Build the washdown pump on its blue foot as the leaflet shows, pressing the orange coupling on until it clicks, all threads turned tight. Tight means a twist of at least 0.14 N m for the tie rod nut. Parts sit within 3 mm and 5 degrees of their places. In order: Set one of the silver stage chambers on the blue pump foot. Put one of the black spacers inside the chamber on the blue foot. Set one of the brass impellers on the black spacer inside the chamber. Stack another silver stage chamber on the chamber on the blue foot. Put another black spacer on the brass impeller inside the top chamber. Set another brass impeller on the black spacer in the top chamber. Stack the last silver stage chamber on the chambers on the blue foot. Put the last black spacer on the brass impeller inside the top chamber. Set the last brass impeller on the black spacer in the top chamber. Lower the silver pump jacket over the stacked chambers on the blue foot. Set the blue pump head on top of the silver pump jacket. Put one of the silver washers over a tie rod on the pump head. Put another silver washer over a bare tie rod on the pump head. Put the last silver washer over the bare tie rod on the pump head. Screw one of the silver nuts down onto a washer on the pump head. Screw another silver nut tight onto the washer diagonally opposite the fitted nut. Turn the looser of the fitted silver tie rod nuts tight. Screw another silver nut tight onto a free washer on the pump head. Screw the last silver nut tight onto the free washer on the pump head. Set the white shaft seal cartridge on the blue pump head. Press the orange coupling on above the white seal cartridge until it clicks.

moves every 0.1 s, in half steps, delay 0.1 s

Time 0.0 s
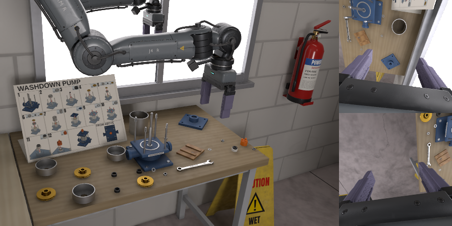C525 R548606487500600500453500588094e463561457 L495593613500600500453500588094e415553574

hold
B500498502
B501493508
B502485516
B503478525
B504471533
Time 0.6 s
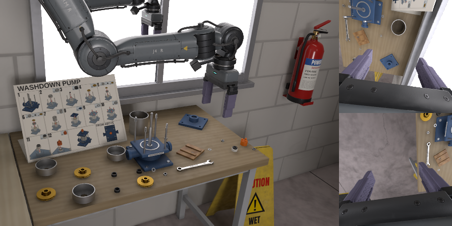C525 R552606490500600500449500586094e468561456 L493593613500600500449500586094e415553570

B505464541
B506458547
B508453553
B509448559
B510443565
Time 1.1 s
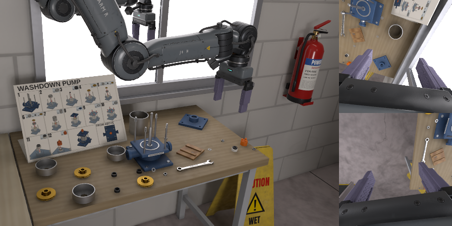C525 R565606502500600500434500575094e489561453 L484593612500600500434500575094e415553556

B511439569
B511436573
B512434576
B513432578
B513431579
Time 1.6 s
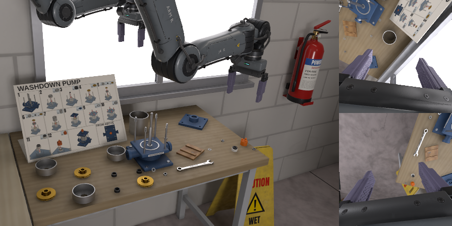C525 R580607525500600500415500553094e521561457 L472593608500600500415500553094e421553534

B513430580
B513431579
B513433577
B512435575
B511436572
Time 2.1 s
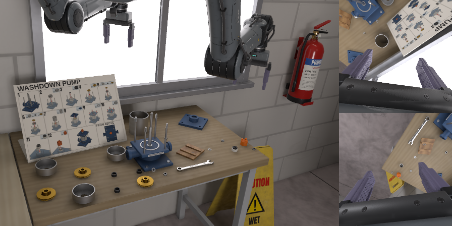C525 R588606552500600500403500526094e552561470 L460593600500600500403500526094e434553514

B510440568
B510444564
B509449559
B508454553
B506459546
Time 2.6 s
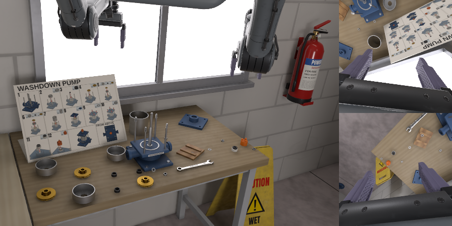C525 R589606575500600500400500502094e573561487 L453593591500600500400500502094e448553502

B505465539
B504472531
B503480524
B501487516
B500494507
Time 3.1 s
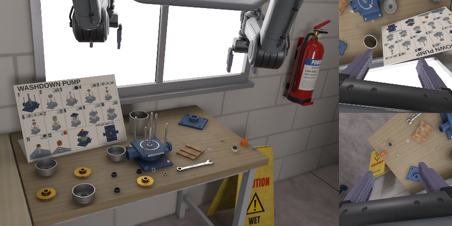C525 R587606586500600500400500491094e582561496 L451593586500600500400500491094e455553497

B503495507
B511489518
B521480535
B530471549
B536465560
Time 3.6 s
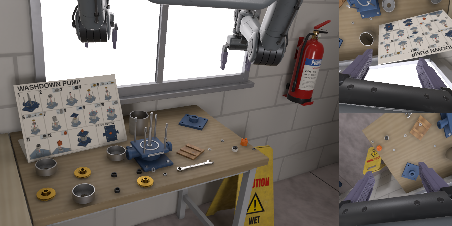C525 R582607598500600500401500483094e583561504 L446593587500600500401500483094e457553499

B540462566
B541462567
B539464565
B534468557
B526474545
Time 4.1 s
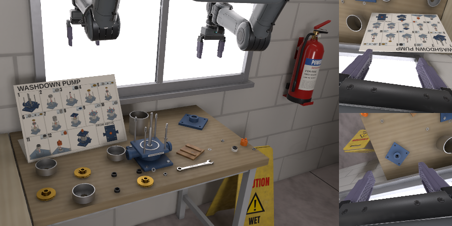C525 R556606635500600500409500458094e581561549 L427593590500600500409500458094e462553507

B517483530
B508492514
hold
hold
hold
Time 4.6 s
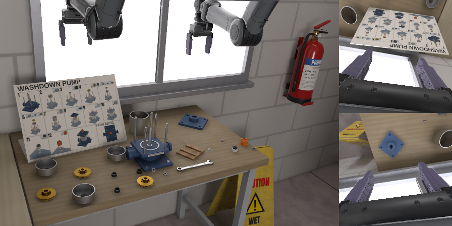C525 R549606642500600500412500453094e579561557 L423593589500600500412500453094e462553509

hold
hold
E499500
E486500
E460500
E433499
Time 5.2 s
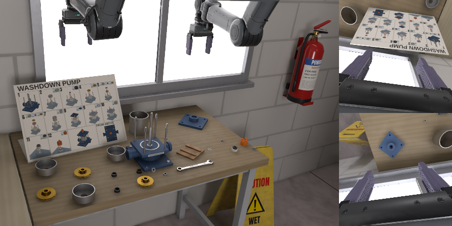C525 R549606642500600500412500453094e579561557 L423593589500600500412500453094e462553509

E420499
E429499
hold
hold
hold
